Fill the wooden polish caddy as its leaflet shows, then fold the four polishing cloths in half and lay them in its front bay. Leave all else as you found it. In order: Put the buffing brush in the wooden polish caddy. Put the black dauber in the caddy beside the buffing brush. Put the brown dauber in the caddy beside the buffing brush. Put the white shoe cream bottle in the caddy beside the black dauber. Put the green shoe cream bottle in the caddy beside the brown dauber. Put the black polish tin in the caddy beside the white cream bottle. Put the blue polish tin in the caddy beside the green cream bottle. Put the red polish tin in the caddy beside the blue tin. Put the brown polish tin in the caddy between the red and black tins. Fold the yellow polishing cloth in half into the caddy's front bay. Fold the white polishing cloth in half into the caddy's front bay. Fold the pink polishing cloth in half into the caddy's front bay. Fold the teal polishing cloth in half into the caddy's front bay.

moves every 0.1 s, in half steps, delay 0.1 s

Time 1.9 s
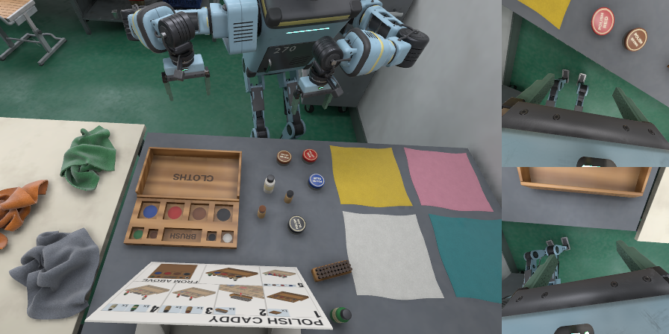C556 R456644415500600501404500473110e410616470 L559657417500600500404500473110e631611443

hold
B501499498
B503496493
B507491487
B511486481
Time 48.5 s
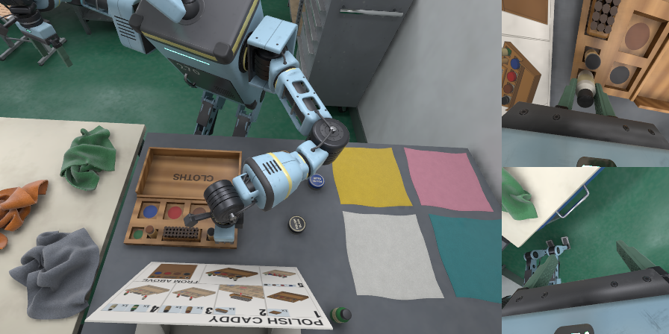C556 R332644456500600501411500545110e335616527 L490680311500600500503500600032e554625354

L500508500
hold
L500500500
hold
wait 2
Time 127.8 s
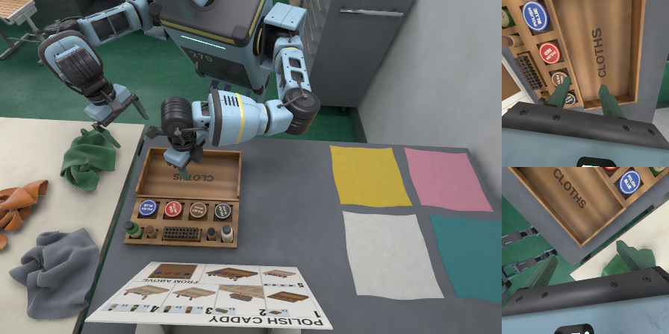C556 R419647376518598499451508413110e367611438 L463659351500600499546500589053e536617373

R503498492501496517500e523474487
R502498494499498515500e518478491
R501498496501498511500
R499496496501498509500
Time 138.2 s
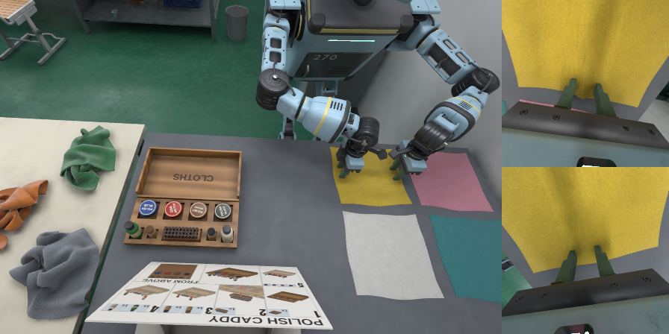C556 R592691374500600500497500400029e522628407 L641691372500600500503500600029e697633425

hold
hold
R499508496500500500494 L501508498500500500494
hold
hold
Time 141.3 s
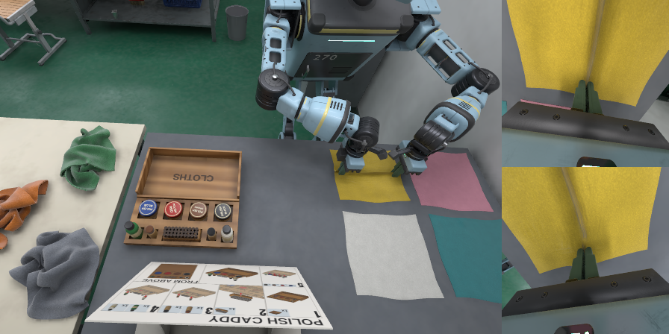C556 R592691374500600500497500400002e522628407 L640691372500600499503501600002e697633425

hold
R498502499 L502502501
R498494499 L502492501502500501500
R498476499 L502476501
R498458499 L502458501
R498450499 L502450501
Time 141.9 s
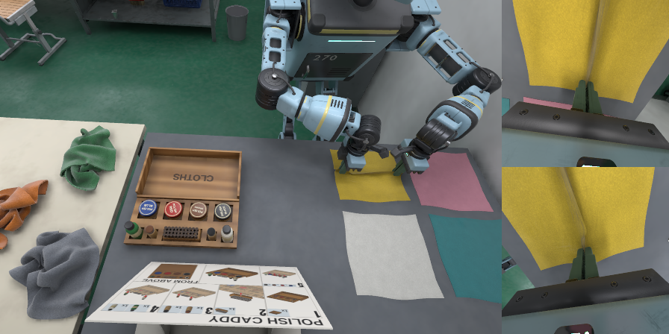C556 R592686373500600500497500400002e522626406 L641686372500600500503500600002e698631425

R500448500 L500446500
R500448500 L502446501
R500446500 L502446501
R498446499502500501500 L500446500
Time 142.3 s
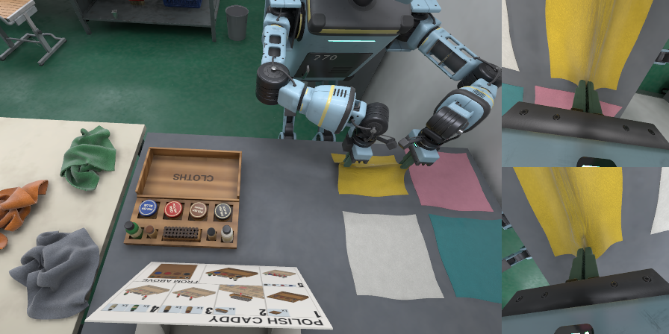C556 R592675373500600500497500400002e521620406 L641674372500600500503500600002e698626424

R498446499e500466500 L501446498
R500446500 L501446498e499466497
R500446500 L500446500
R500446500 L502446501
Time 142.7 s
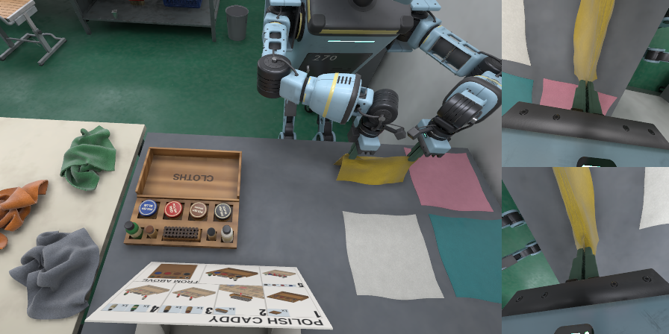C556 R592662373500600500497500400002e522613406 L641662372500600500503500600002e697619423

R500448500 L502448501
R500448500 L500450500
R500456500 L500454500
R500468500 L500468500502500501500
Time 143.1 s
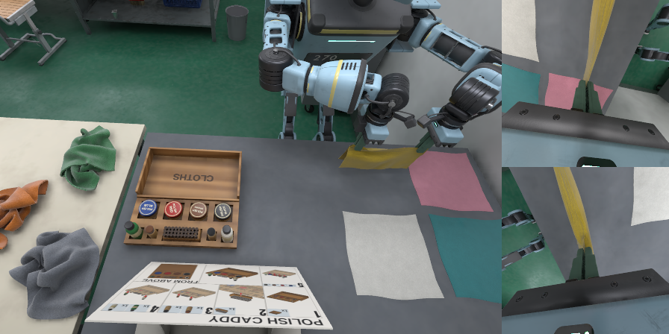C556 R592652373500600500497500400002e523608407 L641651372500600500503500600002e696614423

R500480500 L501480498
L503492499
R500498500
hold
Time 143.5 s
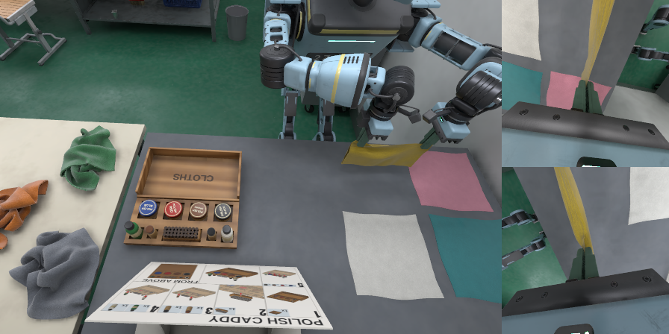C556 R592649373500600500497500400002e523607407 L641649372499600501503499600002e696613423

hold
hold
L500500500
hold
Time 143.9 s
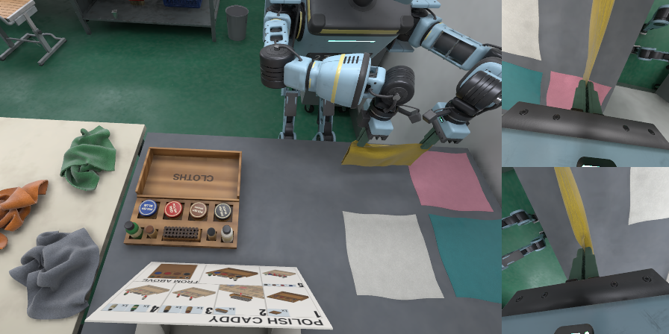C556 R592649373500600500497500400002e523607407 L641649372499600501503499600002e696613423

hold
hold
hold
hold
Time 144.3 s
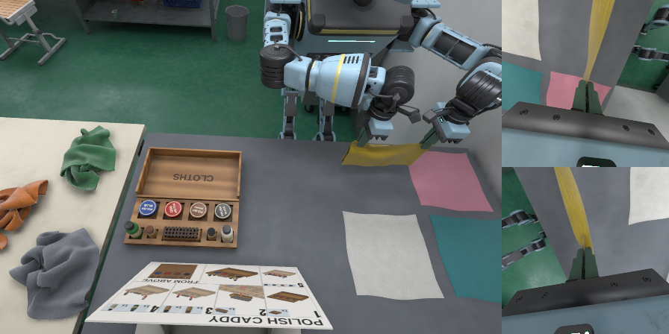C556 R592649373500600500497500400002e523607407 L641649372499600501503499600002e696613423

hold
hold
hold
hold
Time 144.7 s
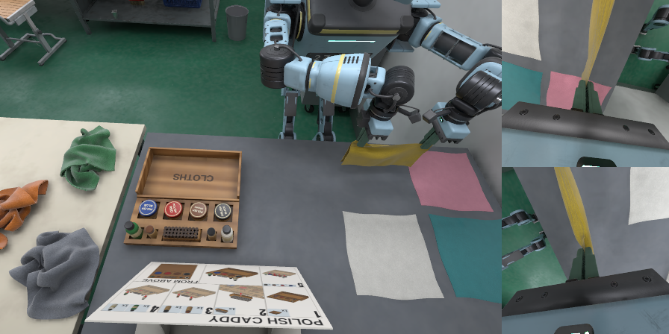C556 R592649373500600500497500400002e523607407 L641649372499600501503499600002e696613423

B500499500
B500497500
B501494500
B501492500
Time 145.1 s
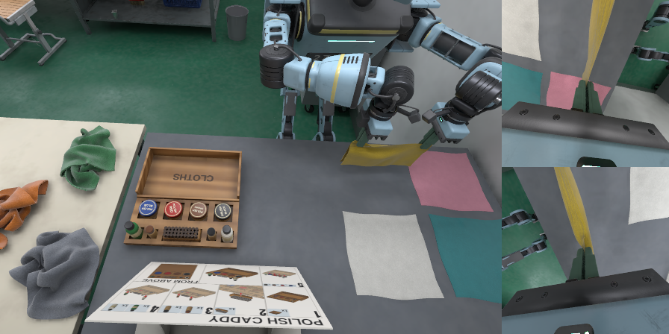C556 R591649373500600500497500400002e522607406 L640649372499600501503499600002e695613423

B501490500
B501488500
B502486500
B502483500
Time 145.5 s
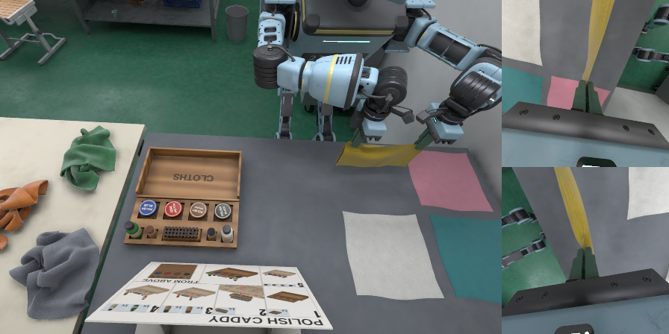C556 R586649372500600500497500400002e517607406 L635649371499600501503499600002e689613422

B502481500
B502480500
B502478500
B502476500
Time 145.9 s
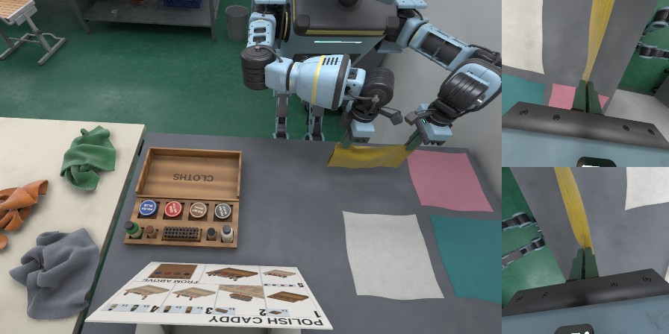C556 R577649371500600500497500400002e508607404 L626649369499600501503499600002e681613420

B503473500
B503471500
B503470500
B503469500
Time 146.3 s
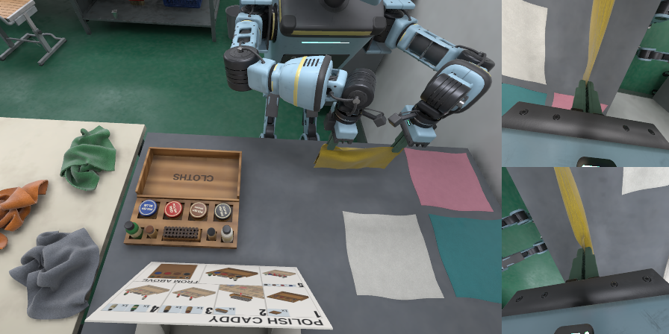C556 R564649369500600500497500400002e496607402 L613649367499600501503499600002e668613418

B504468500
B504467500
B504465500
B504464500
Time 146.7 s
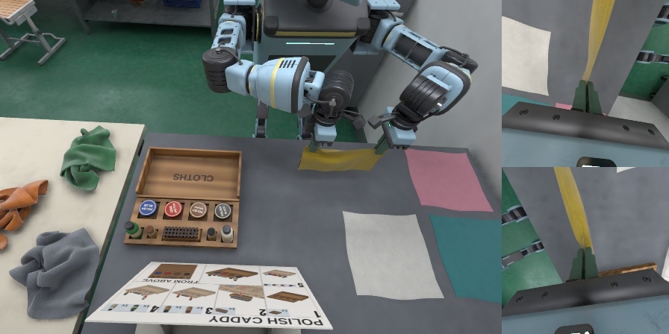C556 R550649366500600500497500400002e481607400 L599649365499600501503499600002e654613416

B504463500
B504462500
B504461500
B504461500
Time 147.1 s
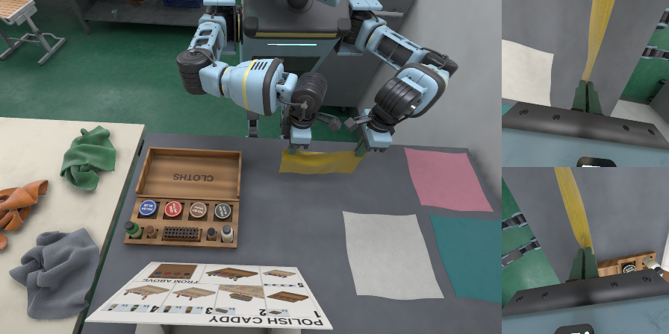C556 R533649364500600500497500400002e465607397 L582649362499600501503499600002e637613413

B504460500
B504460500
B504461500
B504460500
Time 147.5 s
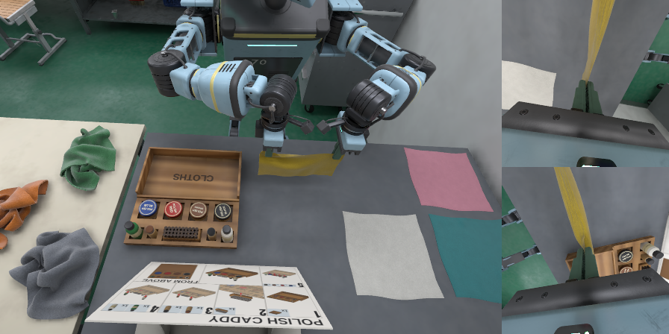C556 R516649361500600500497500400002e447607394 L565649359499600501503499600002e620613410

B504460500
B504460500
B504461500
B504462500
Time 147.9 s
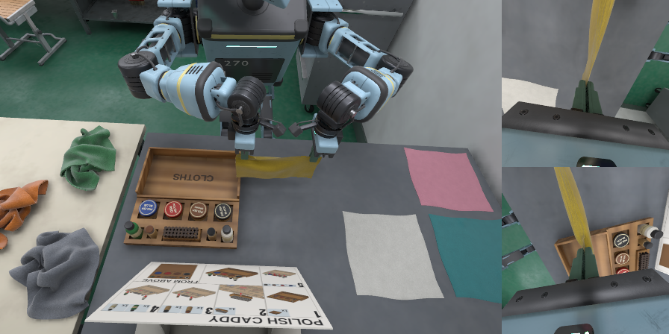C556 R499649358500600500497500400002e430607391 L547649356499600501503499600002e603613407

B504462500
B504463500
B504463500
B504464500
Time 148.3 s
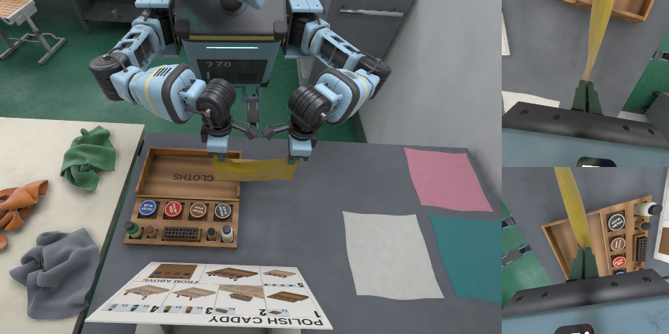C556 R482649355500600500497500400002e413607389 L531649354499600501503499600002e586613405

B504466500
R500500500 B504467500
B503468500
B503470500
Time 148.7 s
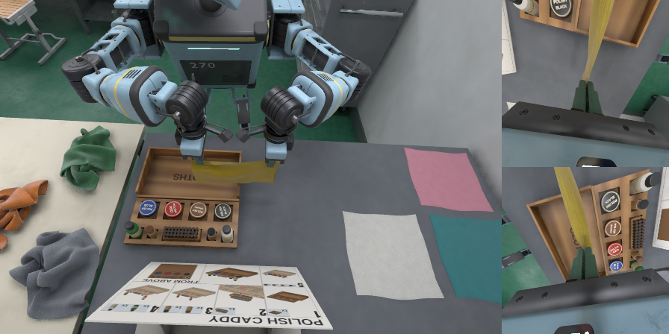C556 R468649353500600500497500400002e399607386 L517649351499600501503499600002e572613402

B503472500
B503473500
B503475500
B502477500
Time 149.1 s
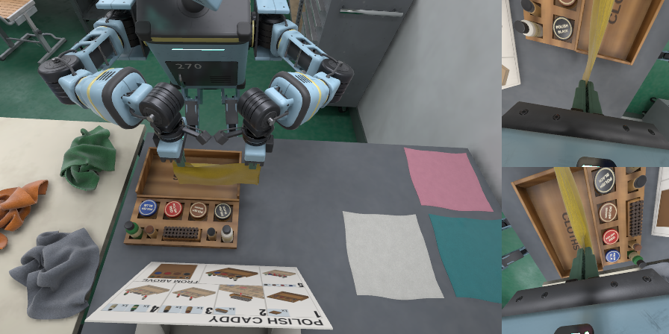C556 R456649351500600500497500400002e387607384 L505649349499600501503499600002e560613400

B502479500
B502480500
B502483500
B502485500
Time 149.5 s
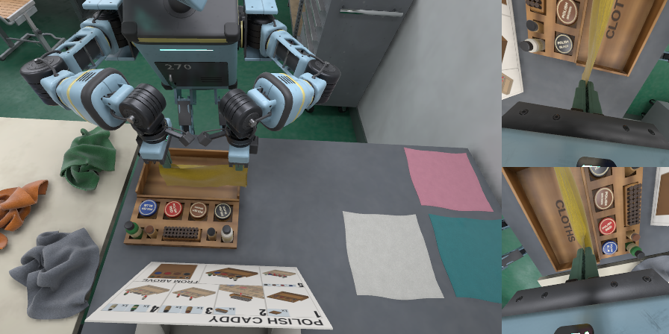C556 R447649349500600500497500400002e378607383 L496649348499600501503499600002e551613399

B501487500
B501489500
B501491500
B501494500
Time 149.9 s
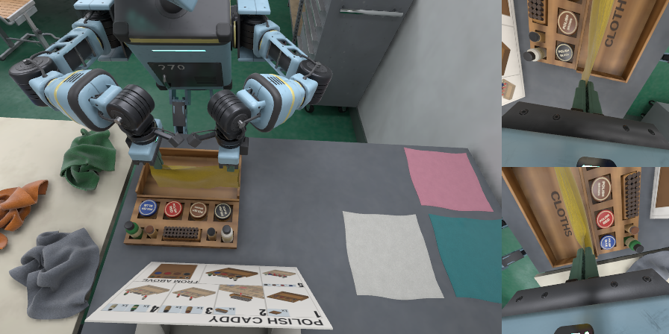C556 R442649349500600500497500400002e373607382 L491649347499600501503499600002e546613398

B500496500
hold
hold
hold
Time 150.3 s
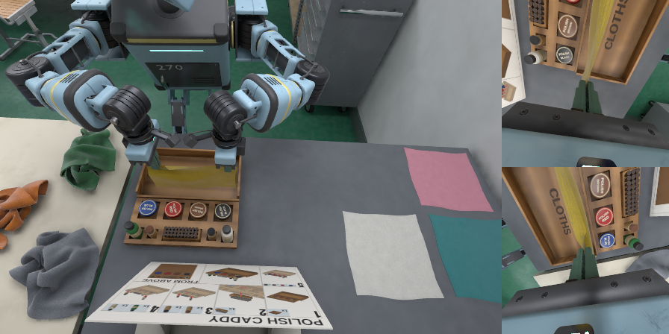C556 R441649349500600500497500400002e372607382 L490649347499600501503499600002e545613398

hold
hold
hold
hold
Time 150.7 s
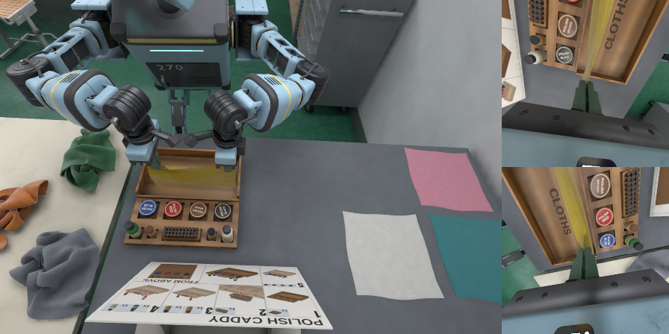C556 R441649348500600500497500400002e373607382 L490649347499600501503499600002e545613398

R500500500 L500500500
hold
R499502497 L499502497
R496502492 L496502492
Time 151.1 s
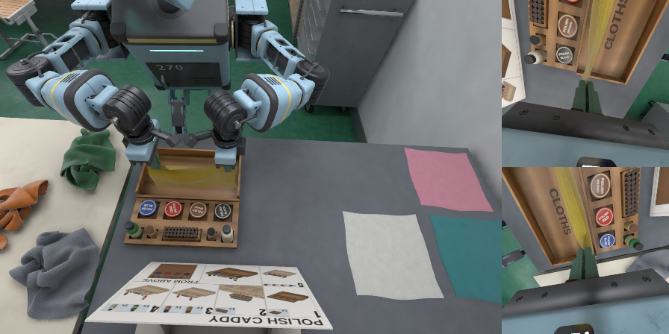C556 R441649348500600500497500400002e373607382 L490649347499600501503499600002e545613398

R491506484 L491506484
R484510473 L484510473
R480512466 L480512466
R479512461 L479514461
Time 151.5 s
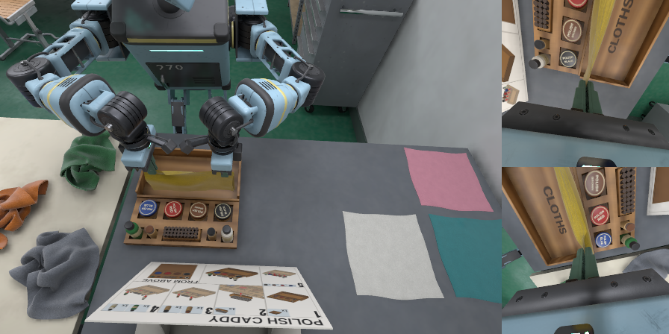C556 R438651343500600501497501400002e372608382 L487651342499600501503499600002e540613395

R477514461 L479516461498498499500
R479516463498500499500 L479518463496498499500
R482522477494500500500 L482520479494500500500
R489526501489500501500 L489524501490500499500
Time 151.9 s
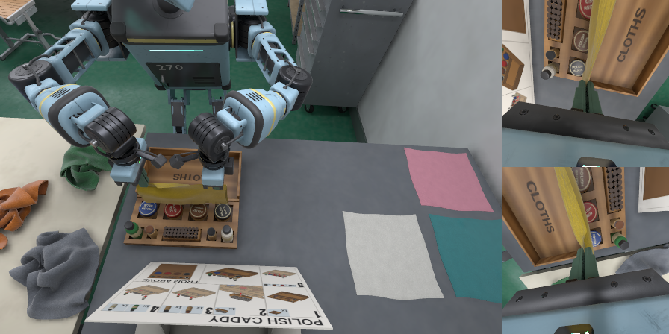C556 R434655336500600499497499400002e371611382 L482655334500600499503501600002e532615392

R496526518487498500500 L497526516487500500500
R498526525489500501500 L501526523487500500500
R500526525489500501500 L500526525489500501500
R502524526489500501500e475504504 L500524525489500501500
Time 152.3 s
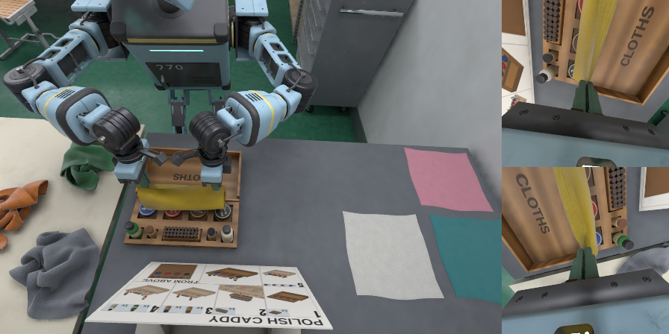C556 R433661340500599490497490401002e365614382 L482660339500599489503511599002e539619395

R502522526489500501500e480500504 L501524528489500501500e533508515
R501522528489500501500 L501522530489500501500
R501520530489500501500 L501518528489500501500
R501522530489500501500 L501524528489500501500
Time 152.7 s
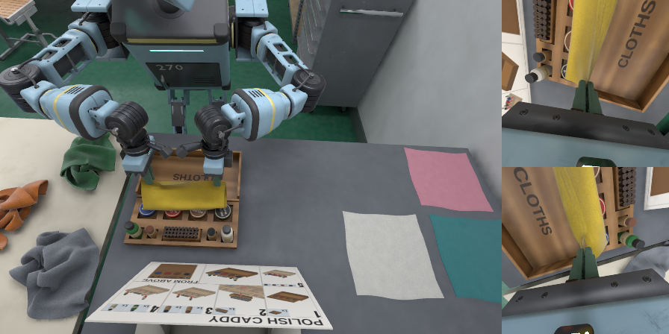C556 R434665346500598481497481402002e361614383 L482665345500598481503519598002e546621398

R501522528489500501500 L501522528489500501500
R501522530491500501500 L501520530489500501500
R501520530492500499500 L501518530491500501500
R501520530490500499500 L501520530492500499500
